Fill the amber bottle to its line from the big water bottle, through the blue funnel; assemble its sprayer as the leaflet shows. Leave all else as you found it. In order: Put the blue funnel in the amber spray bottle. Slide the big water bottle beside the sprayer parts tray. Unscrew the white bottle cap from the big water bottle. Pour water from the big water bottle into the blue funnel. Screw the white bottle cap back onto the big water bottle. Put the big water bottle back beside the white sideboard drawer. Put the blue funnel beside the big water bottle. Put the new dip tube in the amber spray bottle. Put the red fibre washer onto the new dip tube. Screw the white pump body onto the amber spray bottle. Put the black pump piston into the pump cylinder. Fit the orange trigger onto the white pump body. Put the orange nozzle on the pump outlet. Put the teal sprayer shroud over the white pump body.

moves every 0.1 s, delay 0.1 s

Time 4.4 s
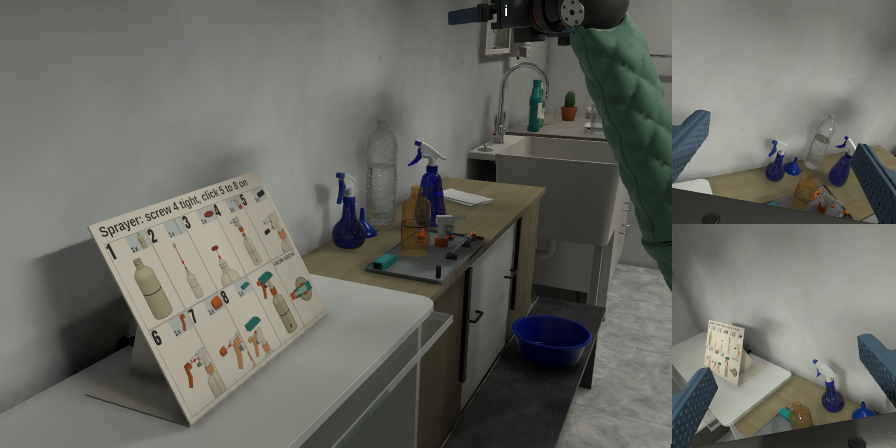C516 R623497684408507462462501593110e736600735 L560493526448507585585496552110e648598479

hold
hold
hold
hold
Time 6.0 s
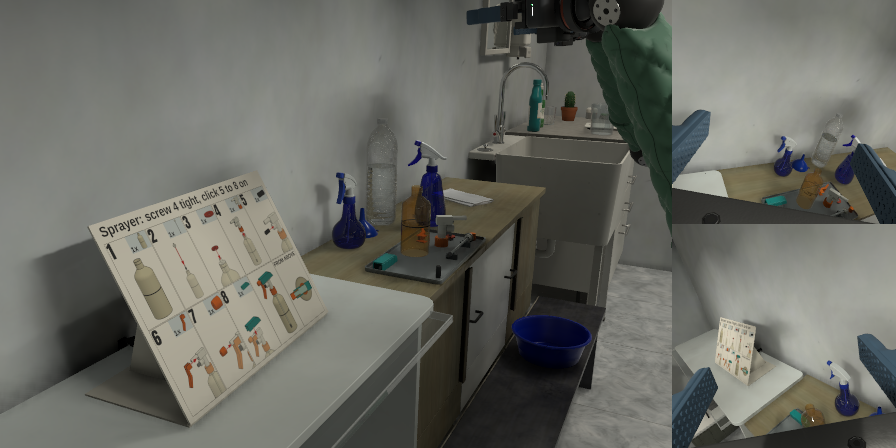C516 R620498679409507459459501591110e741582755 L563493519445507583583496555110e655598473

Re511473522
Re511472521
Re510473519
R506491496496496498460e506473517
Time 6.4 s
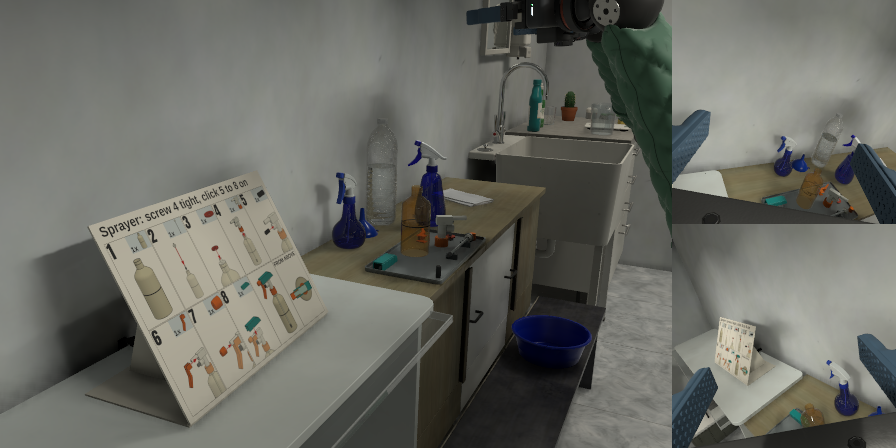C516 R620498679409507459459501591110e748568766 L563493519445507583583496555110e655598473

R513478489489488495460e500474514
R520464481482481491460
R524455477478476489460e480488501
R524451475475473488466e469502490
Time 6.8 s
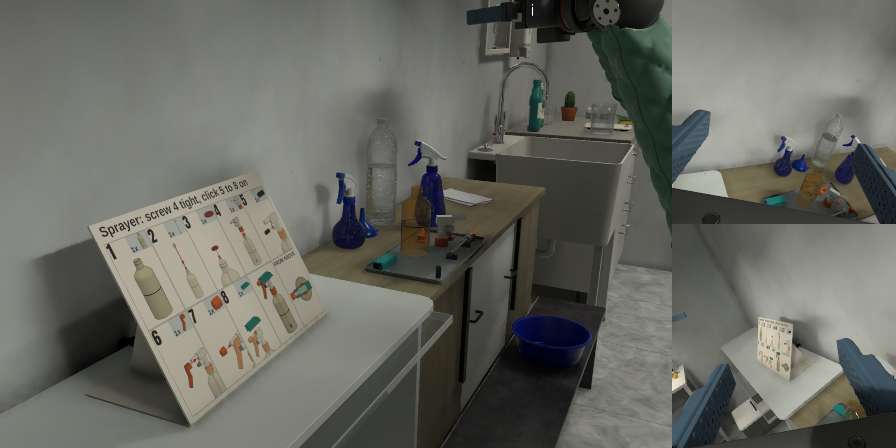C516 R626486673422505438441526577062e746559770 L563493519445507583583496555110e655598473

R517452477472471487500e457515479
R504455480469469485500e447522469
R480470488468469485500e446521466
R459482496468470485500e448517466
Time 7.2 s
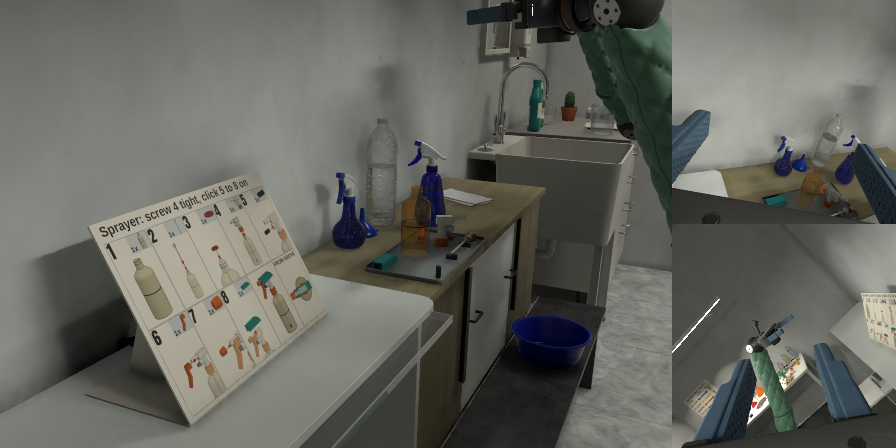C516 R627469665452487413428562530046e728565761 L563493519445507583583496555110e655598473

R446489503467471484500e447515463
R440491505465472483500e445512459
R439491506465473483500e447508459
R440492507466474483500e447508454
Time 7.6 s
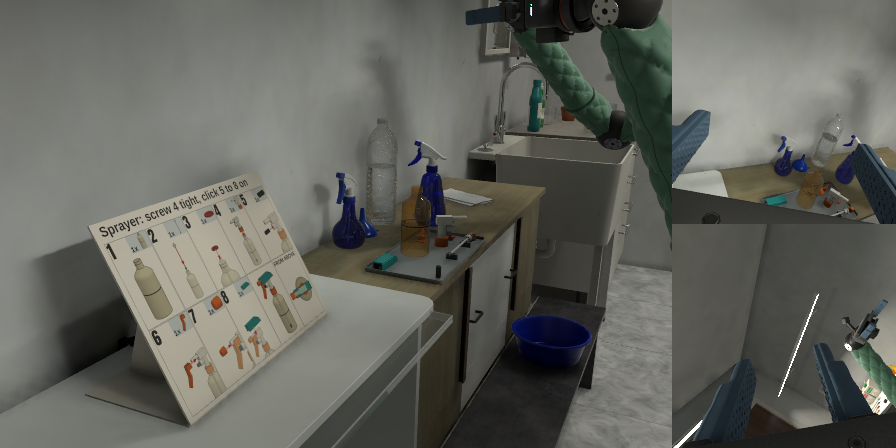C516 R602466666481452414445577469046e707569747 L563493519445507583583495555110e655598473

R437491509465474482500e443514439
R437493510465474481500e443519427
R439500510464473481500
R446510512464473481500
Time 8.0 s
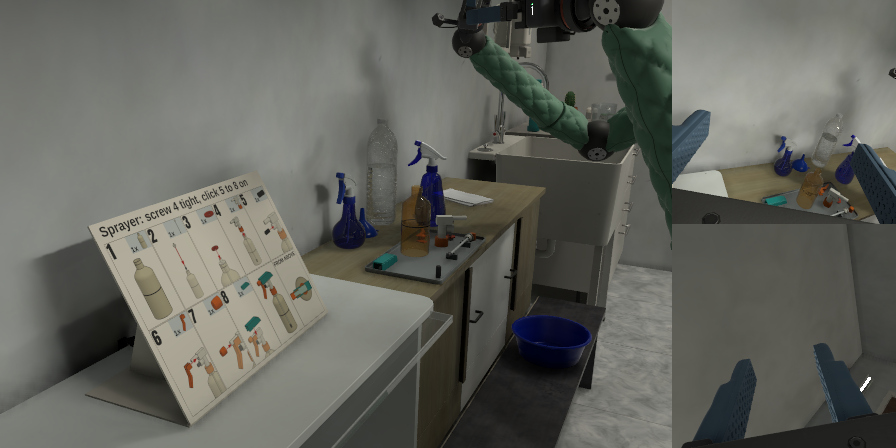C516 R576464670492420441484559421046e686575722 L563494519445507583583495555110e655598473

R457528514463473481500
R470543515464474482500
R479556516464474482500
R481564515463473482500
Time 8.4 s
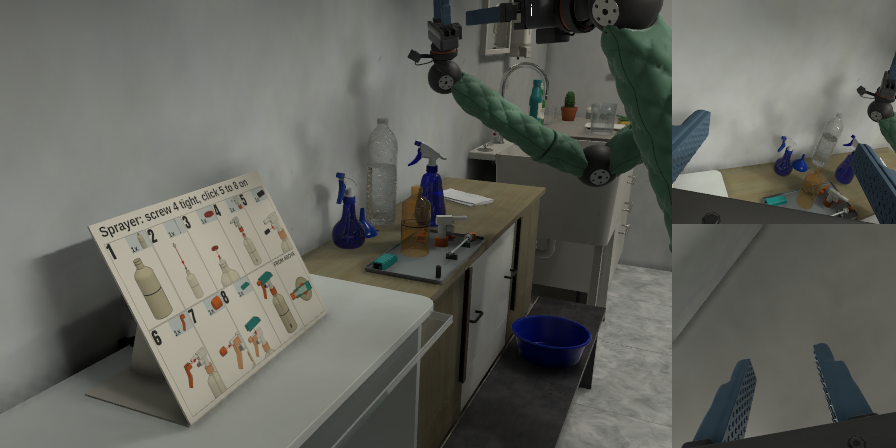C516 R561480676483403483528512405046e683591695 L563493519445507583583496555110e655598472

R482568515463473483500
R482568514463474484500
R481569514463474485500
R481572514462474485500
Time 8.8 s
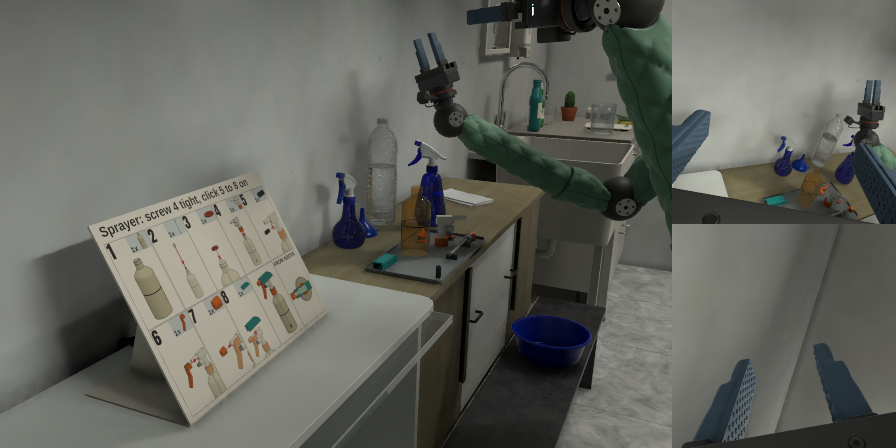C516 R552509681460411522557457430046e691606670 L563493518445507583583496555110e655598472

R482570513462475486500e518518461
R482570511462475487500e517514481
R482571511462476488500e515511494 L502498502
R483567509463478490500e511508498
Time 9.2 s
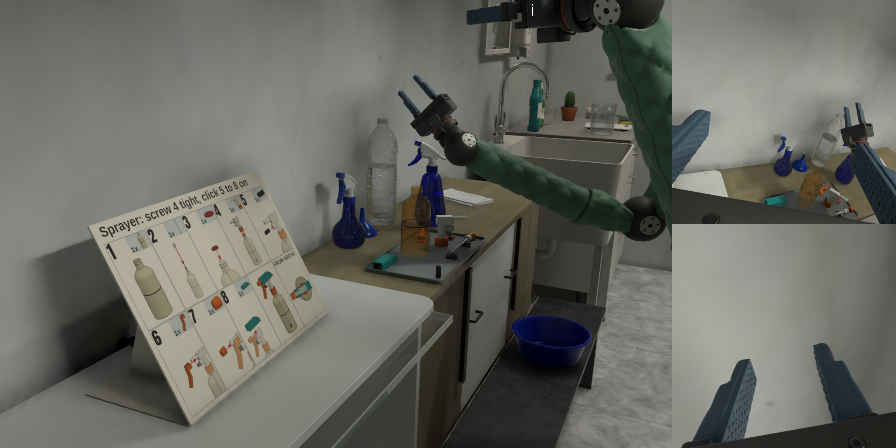C516 R544538685434439543562423485046e699614660 L563493519445507583583496555110e655598473

R484563507465480491500e508506501
R484561506466482492500e506504499
R486558506468483492500e503502500
R486559505466484493500e502501497
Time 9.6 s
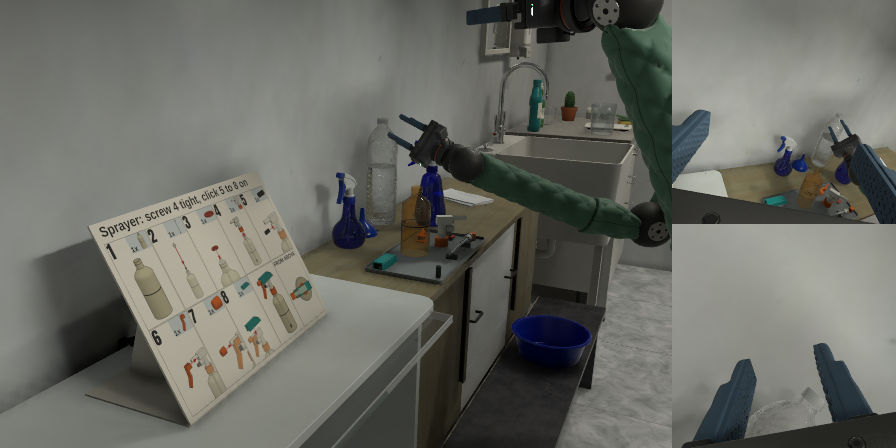C516 R536564688416469546550422539046e704617660 L563493519445507583583496555110e655598473

R486558505466485493500e500500501
R485561503463485494500e497498511
R484566504460485494500
R484570503457485494500
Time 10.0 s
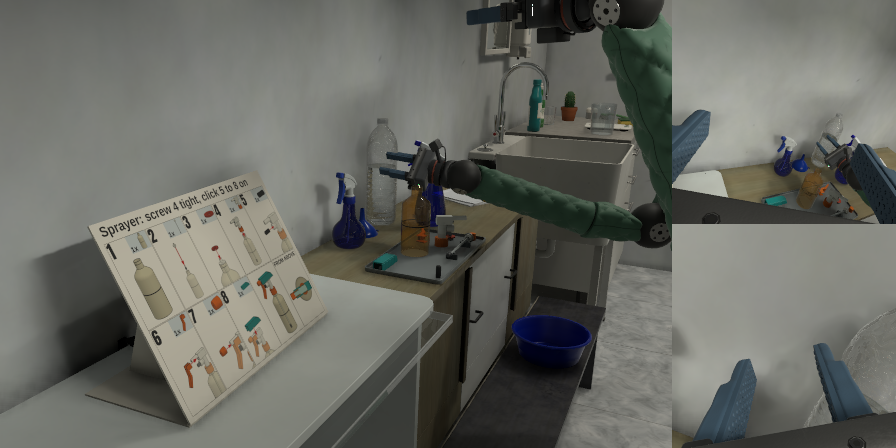C516 R530590689406498535531451581046e705617664 L563493519445507583583496555110e655598473

R484569503457486495500
R488555502466490496500e491485546
R492537501476493497500e491483545
R497518501487496498500e492486532
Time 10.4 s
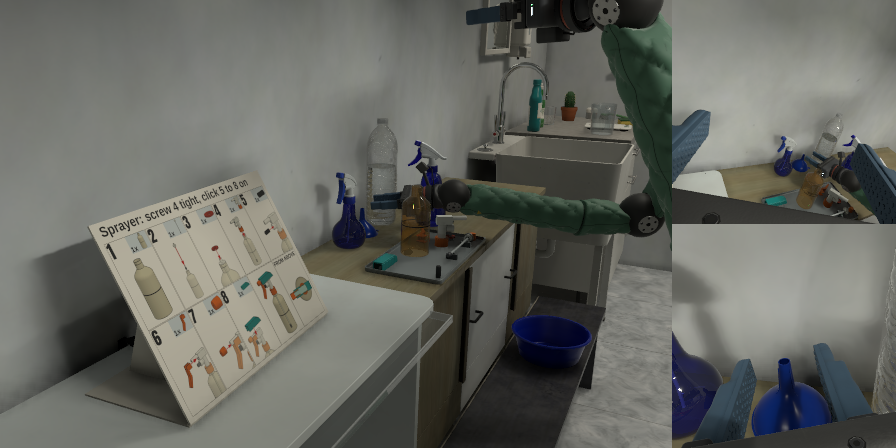C516 R524612690403514519518492598046e704615676 L563493519445507583583496555110e655598473

R500507500494498498500e493491515
hold
hold
hold
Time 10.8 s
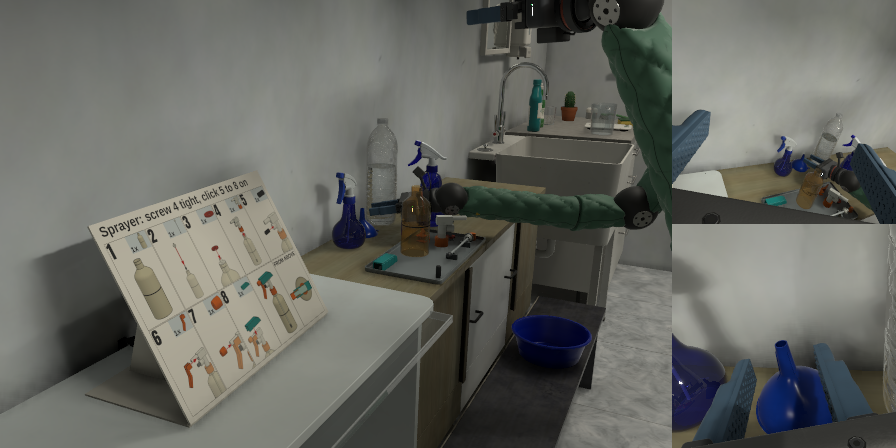C516 R524616690403518515515500599046e704612685 L563493519445507583583496555110e655598473

hold
R502498501
R503496501
hold
R502497501
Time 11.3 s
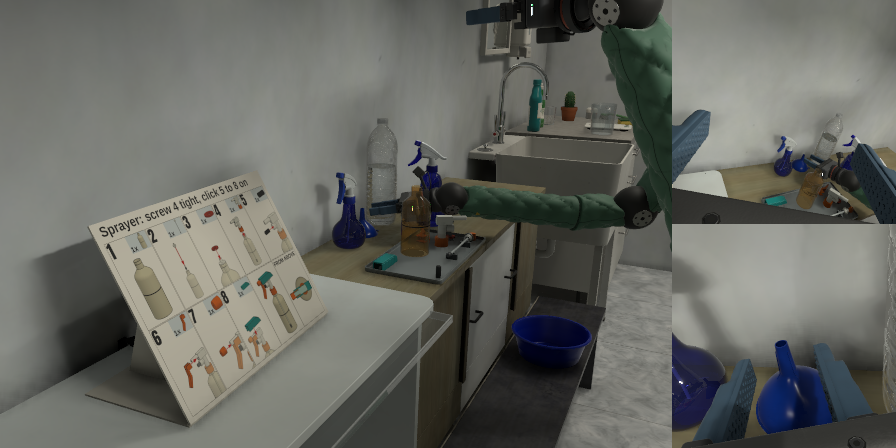C516 R524616690403518515515500599046e704612686 L563493519445507583583496555110e655598473

hold
hold
R495503501e488492500
R488507501500500501500e482487501
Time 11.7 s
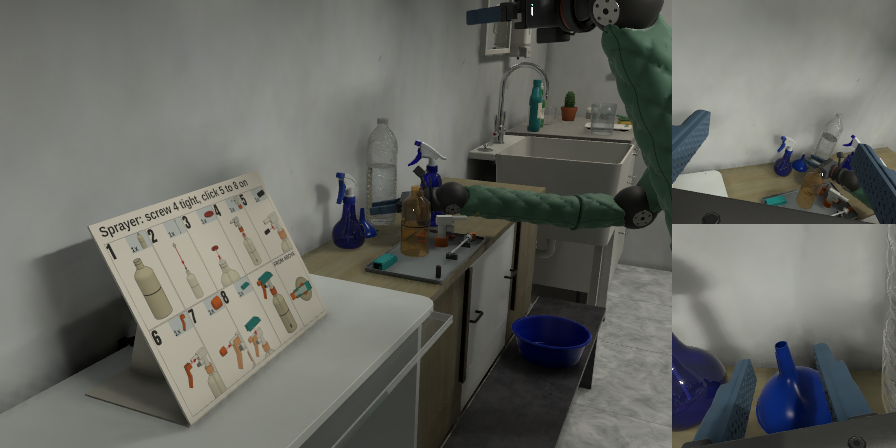C516 R523616690403518515515500599046e703611686 L563493519445507583583496555110e655598473

R485508502e479485501
R486507501e479485500
R488506502e481486498
R490504502e482487495
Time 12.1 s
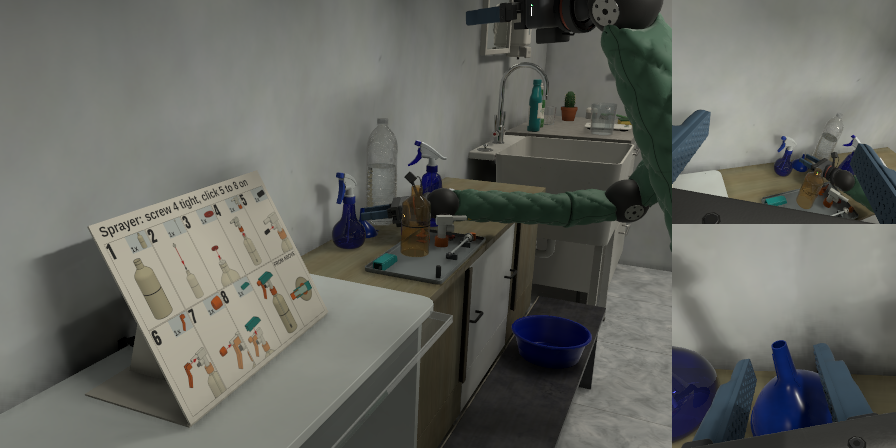C516 R517620691403517515515500599046e699608687 L563493519445507583583496555110e655598473

R495503501e487491494
Re491494495
hold
hold
R501498501500500500460
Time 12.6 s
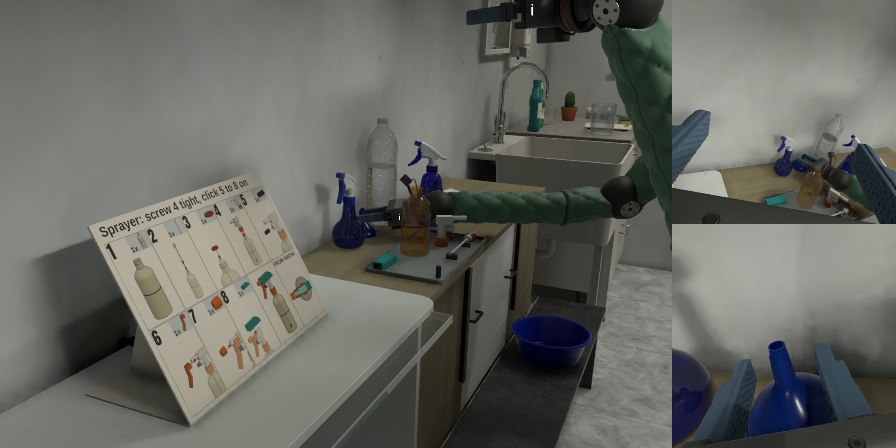C516 R515621691403517515515500599046e696605687 L563493519445507583583496555110e655598473

R501498501500500500460
R501497500500500500460
R502497500500500500477
hold
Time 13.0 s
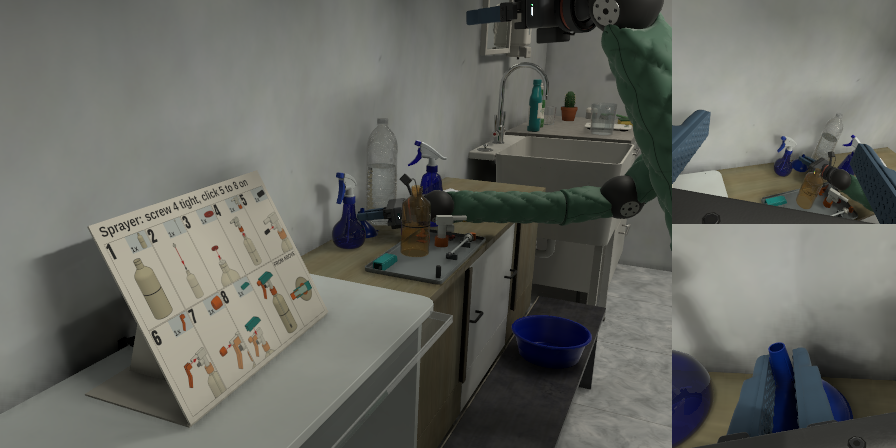C516 R515621691403517515515500599014e695605687 L563493519445507583583496555110e655598473

hold
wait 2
R501495501
R501489501
R501480501
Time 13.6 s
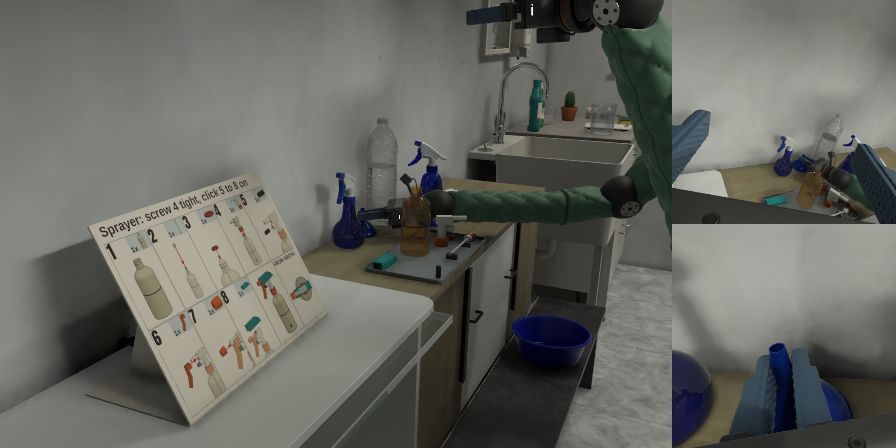C516 R515620691403517515515500599014e695605688 L563493519445507583583496555110e655598473

R502472500501500500500
R506466497505498500500
R510463494512496501500
R518466487524493501500
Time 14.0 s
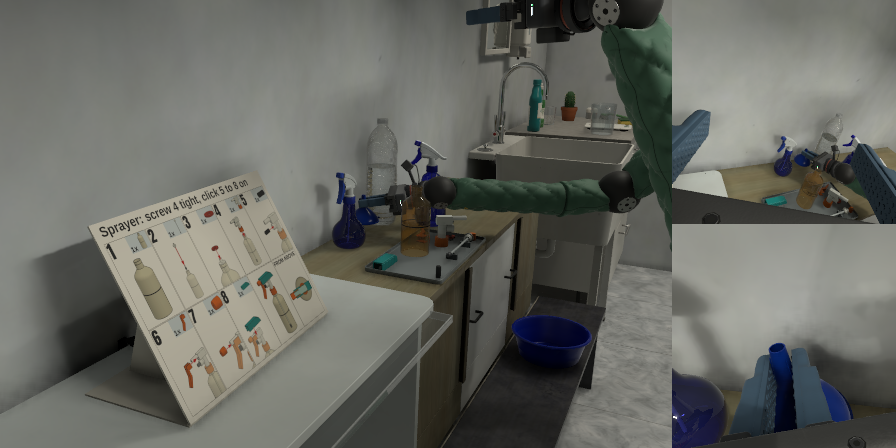C516 R516610690402517514513495599014e696603694 L563493519445507583583496555110e655598473

R526472479536490501500
R531478476543489502500
R531479475544489502500
R531479474545490503500
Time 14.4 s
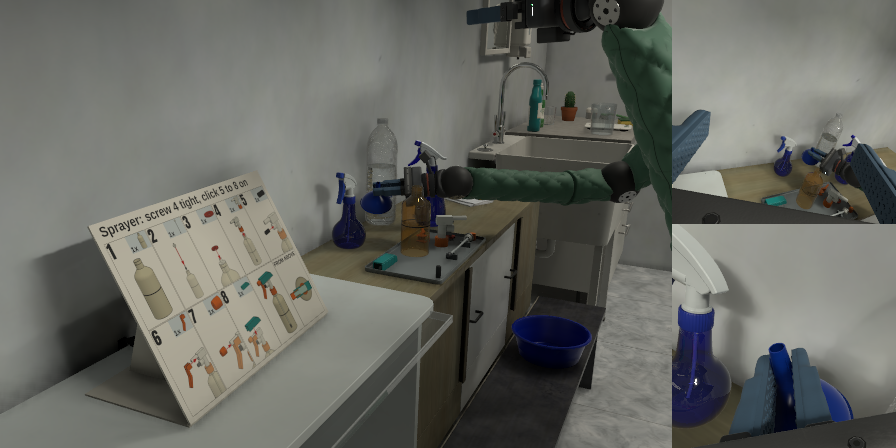C516 R526599682401510508502447585014e702600710 L563493519445507583583496555110e655598473

R531480475545490504500
R532480474546490505500
R532479474546492505500
R532479474546493506500
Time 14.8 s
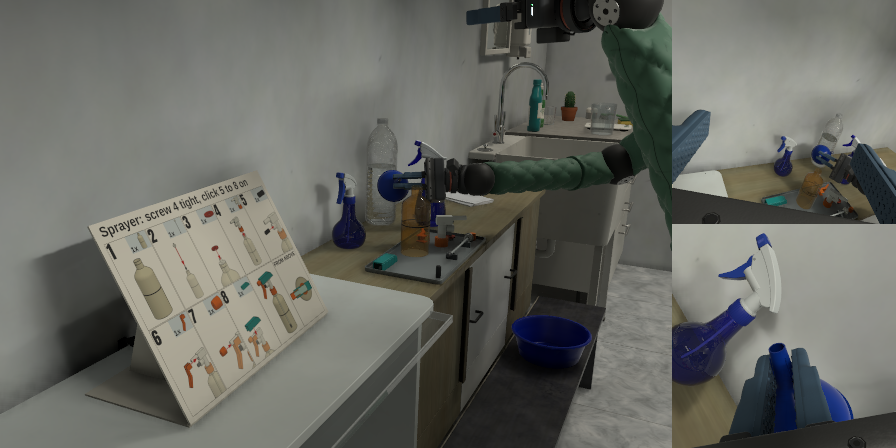C516 R540590670400501498498404529014e707587731 L563493519445507583583496555110e655598473

R532479474545493508500
R532479474545494509500
R532479474546495510500
R529479474546496511500
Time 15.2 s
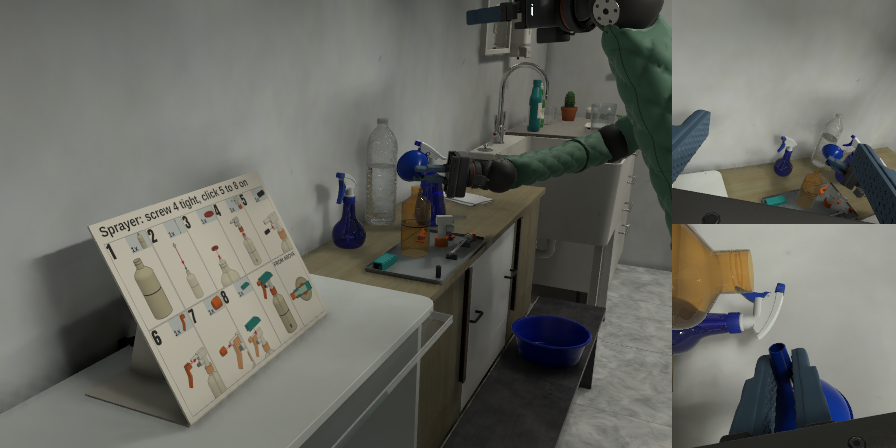C516 R553583659401494489509406466014e706573743 L563493519445507583583496555110e655598473

R523482475546497512500
R512487477545498513500
R499492480545498514500
R483499483544499514500e466470490
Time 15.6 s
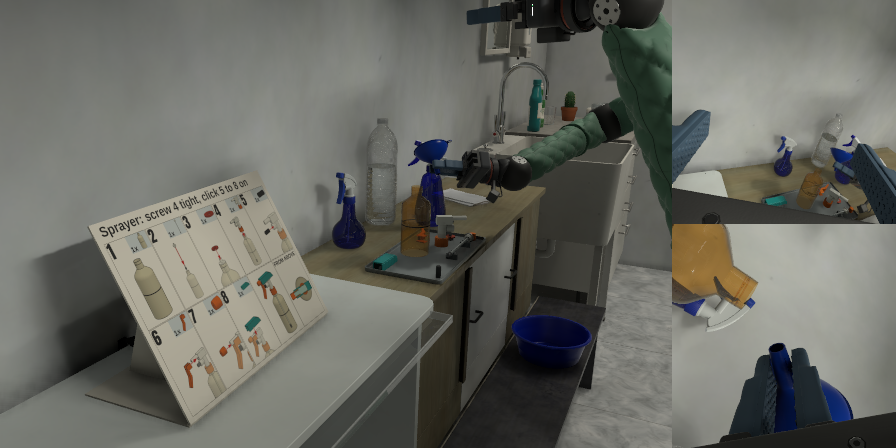C516 R558578650403487480524448418014e700560748 L563493519445507583583496555110e655598473

R473503485541500514500e461473482
R475504489533500512500
R483503493522500508500
R493500498511500504500
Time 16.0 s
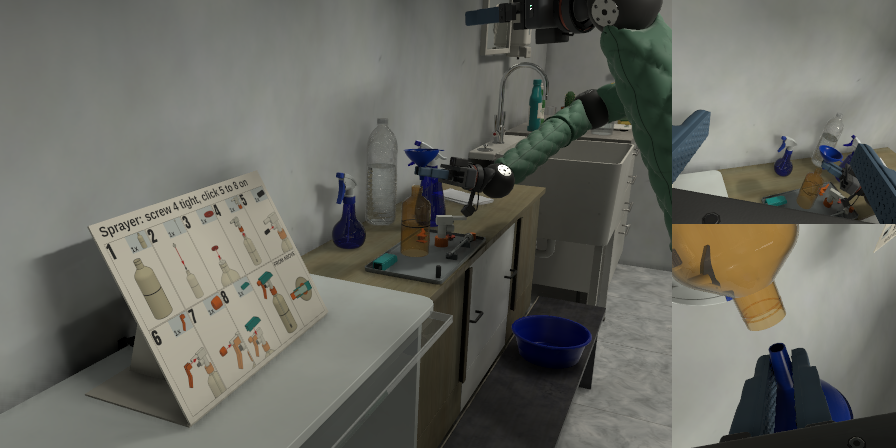C516 R548580645406482472529497404014e689551743 L563494519445507583583495555110e655598473

R499498499
R502498501
hold
R501500500
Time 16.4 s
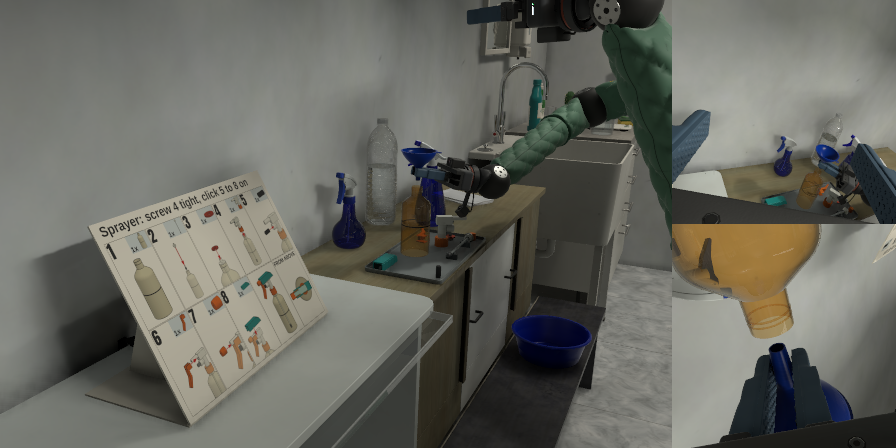C516 R547580645406482472529500404014e688551742 L563493519445507583583496555110e655598473

R501505499
R502509499500501500500
R503511500
R503508500
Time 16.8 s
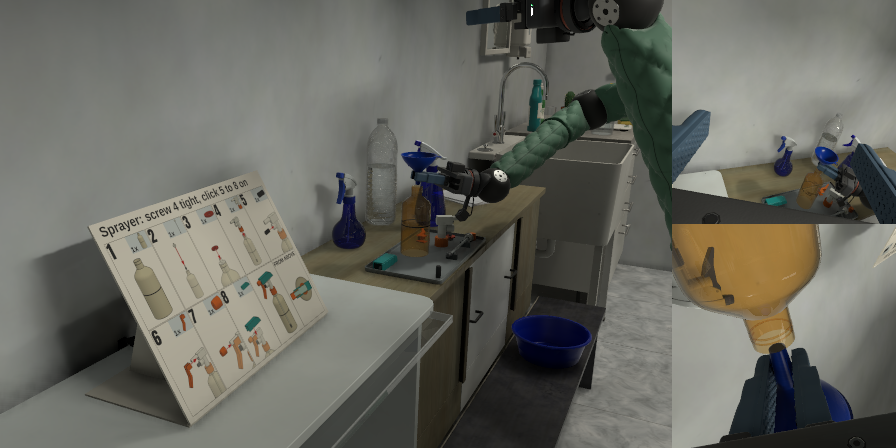C516 R547583644406483472528500404014e688552741 L563493519445507583583496555110e655598473

R502504500
hold
hold
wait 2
R502498501500500500528
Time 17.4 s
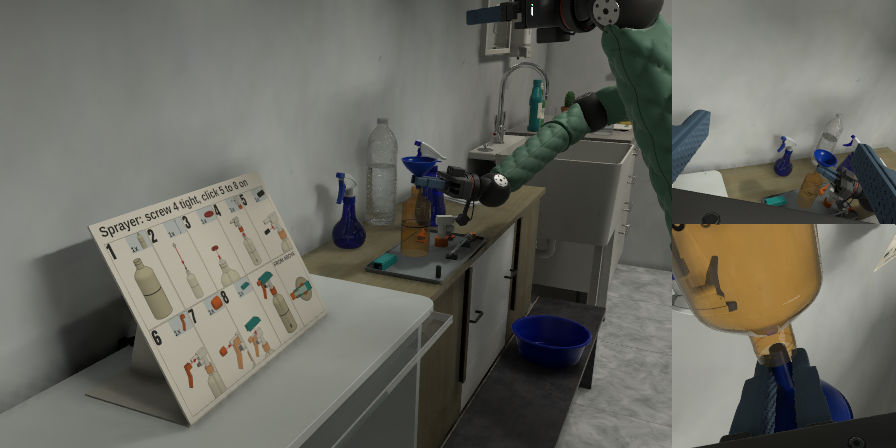C516 R547585644405483472528500404014e688554741 L563493519445507583583496555110e655598473

hold
hold
hold
hold
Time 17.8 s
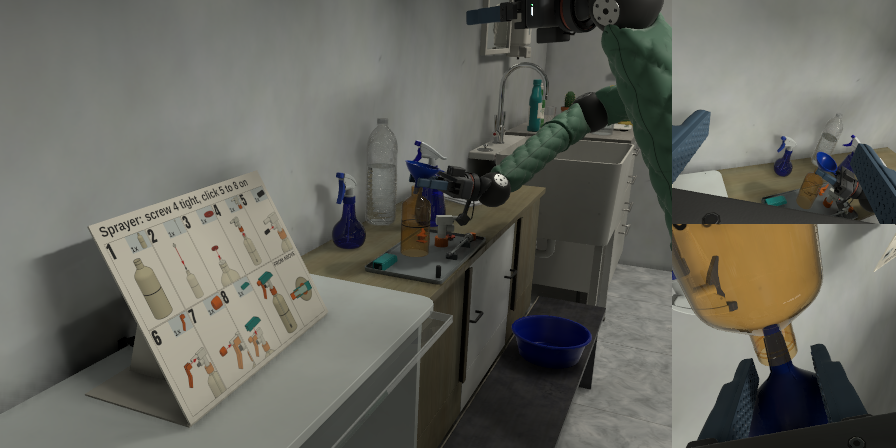C516 R547585645405483472528500404042e688554741 L563493519445507583583496555110e655598473

hold
R501499500500500500510
R501502500
R501505500500500500510e496503494
R502507500e496505493
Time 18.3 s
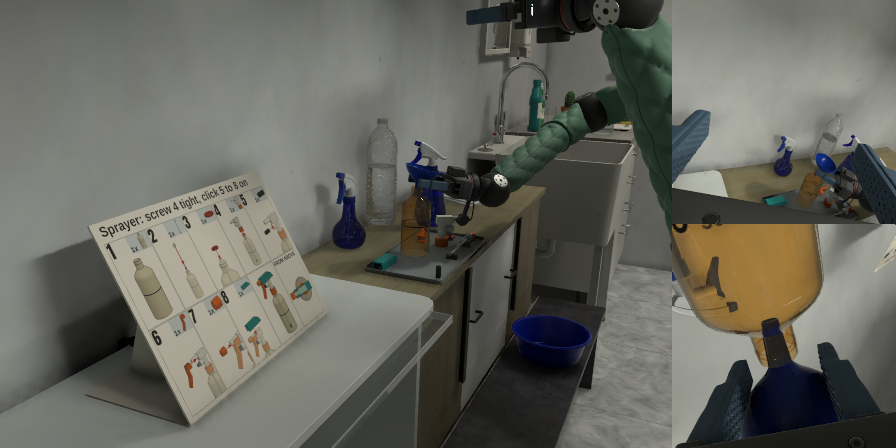C516 R547586644405483472528500404061e688555740 L563493519445507583583496555110e655598473

R502508500e496505493
hold
R501501501
hold
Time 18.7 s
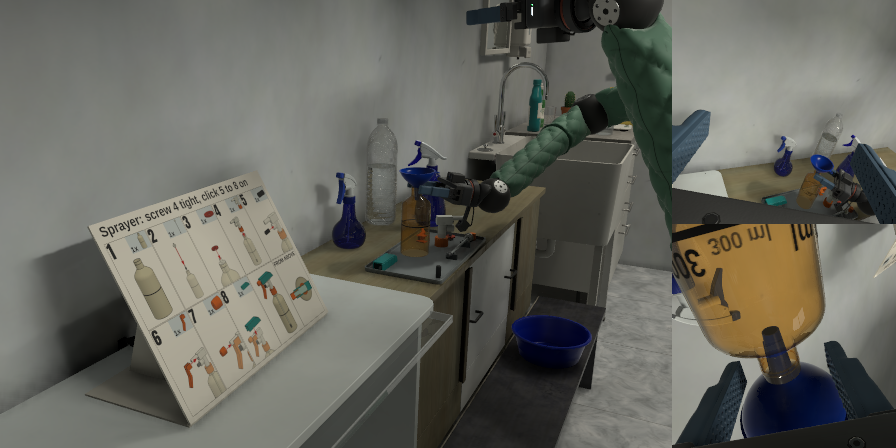C516 R547589644405483472528500404062e688555740 L563493519445507583583496555110e655598473

hold
R514498504 L500503517496503503460
R528498508500499500540 L498508535492507506460
R542499511502498500500 L497513553489511508460
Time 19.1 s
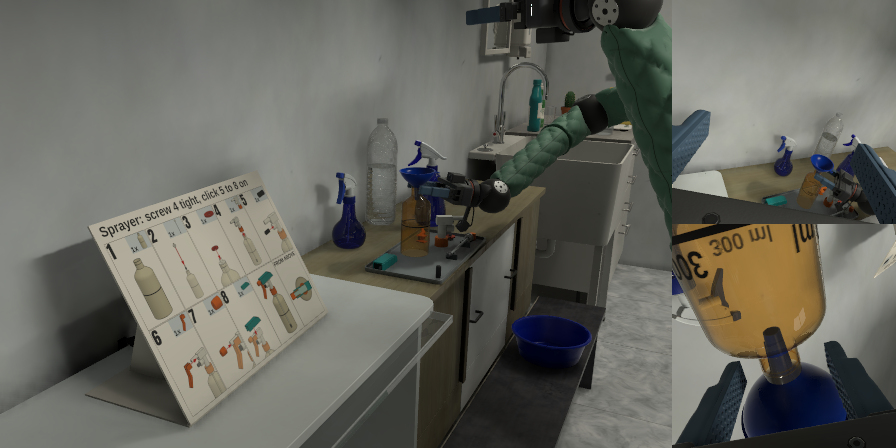C516 R550589645405483472528500404062e692556743 L562495523448509585585499553093e654598473

R548497509506495500500e524489527 L496516563486514510470e483492506
R550493499514487498500e518468531 L495518568485516512500e478490508
R546488489523479496500e510447531 L494519567485516513500e475487508
R544486483530473495500e504434528 L494520566485517513500e472485509
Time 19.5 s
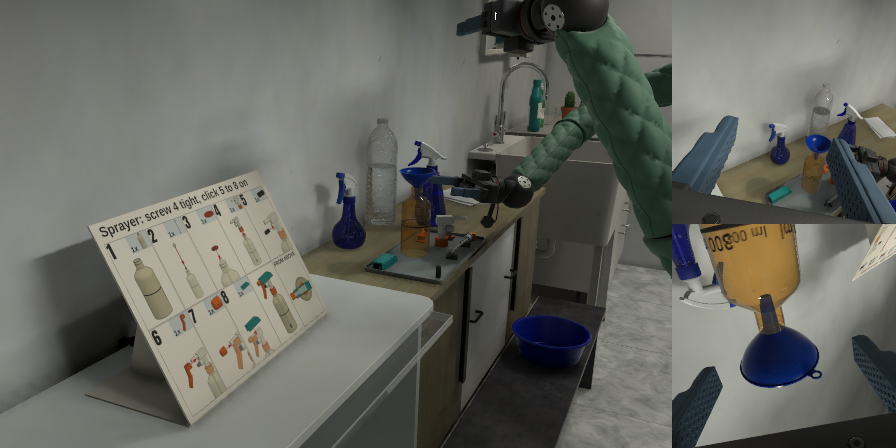C516 R569588647409490459540512409102e701544756 L560502548463519591592521533062e647594475

R541486483532471494500 L495518563485517513500e470483511
R530490490526477495500 L497513548488514511500
R517494497518486497500 L500508532492510508500
R510498500513491498500 L501505521495507506500
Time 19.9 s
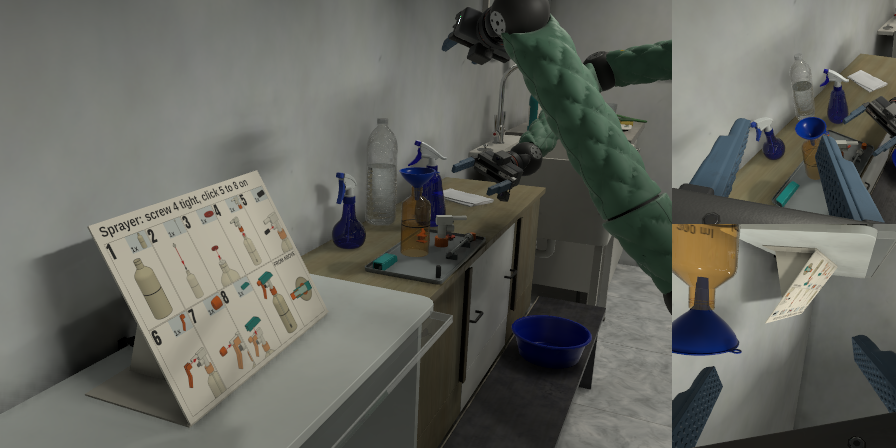C516 R582584641426514434566536434102e701524762 L558509570477530593592539510052e639589478

R508495500511491498500 L500504519496506505500
R509496500511491498500e504504502 L500504520495506505500
R508497501511492498500e494482498 L500504521495506505500
R506496501512493498500e478450489 L500504520495506505500
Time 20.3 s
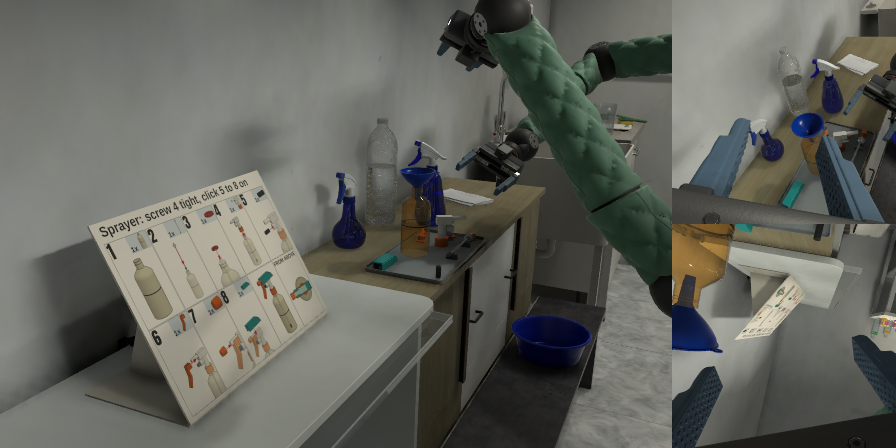C516 R585584642436528428575544450102e703518764 L557511578484535592589546498052e634586480

R504501504512494498500e466425479 L499505520496507505500
R500500508513494499500e460411470 L499505519496507505500
R498500511513494499500e462414464 L500504519495507505500
R498499512514494498500e465421460 L501504520495507506500
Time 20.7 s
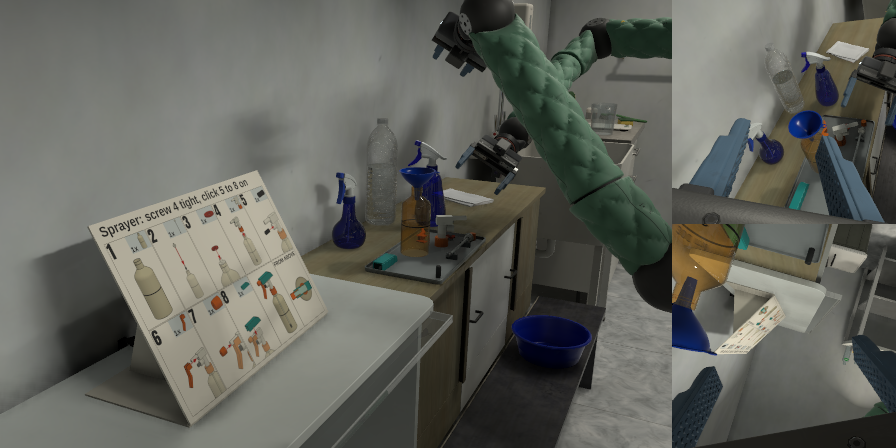C516 R585584645444543429580550467102e693489757 L556514587491541591584553485052e628583484

R499503513513494498500e468434457 L501505521495507506500
R497499514513494498500e470439455 L500504522495507506500
R497500514513495499500 L500504520495507505500
R497501512513496499500 L500504519496507505500
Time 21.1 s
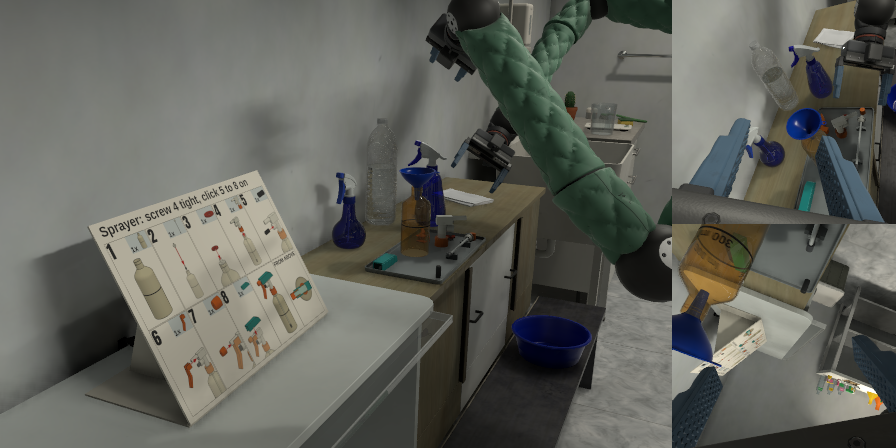C516 R584585650450555433583552481102e686471748 L556517595496546589578557474052e624581487

R497502511512497499500e479467462 L500504517496507505500
R496500512512497499500e480472463 L500503517496507505500
R497501513512497499500e483475466 L500504518496507505500
R497500513512496499500e484482470 L500503518496506505500
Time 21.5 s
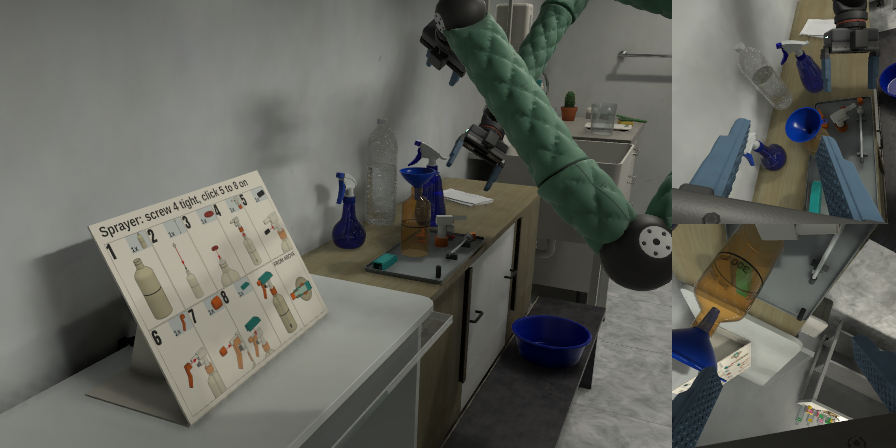C516 R581586656455568442585553496102e680454733 L555519603502552586570561462052e618578493

R497501513512496499500e487488476 L500504518496506506500
R497501512511497500500e489494482 L500503517496506505500
R497501511511498500500e490498486 L500504516497506505500
R497500511510498500500e491500488 L500502514497506504500
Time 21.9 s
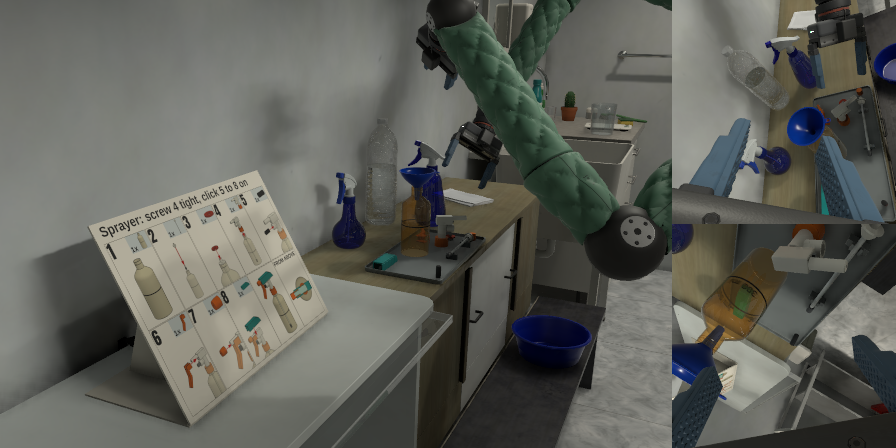C516 R580587661458577452585552509102e678449728 L554522610505556582561563453052e615575498

R497500510510498500500e491502489 L501503513497506504500
R497500509510498500500e492503491 L500502513497506504500
R497500509510498500500e492504492 L500503514496505504500
R497500510509499500500e492506494 L500502514496505504500
